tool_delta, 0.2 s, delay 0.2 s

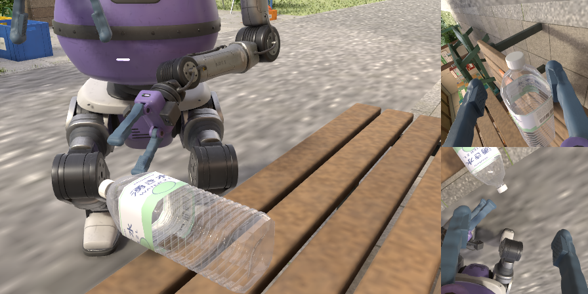R -218 85 585, 0 100 0, -99 0 -16, 100. L -159 305 666, -36 50 -79, 30 86 41, 75. Camera 391, 0 40 92, 100 -1 0

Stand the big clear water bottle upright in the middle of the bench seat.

L501502527
